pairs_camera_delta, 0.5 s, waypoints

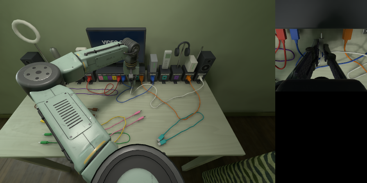R -34 -60 744, 0 59 81, 100 0 0, 11. Base. Head 0 50. Camera 579, 0 -65 -76

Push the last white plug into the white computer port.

position x=+0 y=-4 z=+2 rotation rx=+1.5 ry=-1.1 rz=-0.8 grip=-10
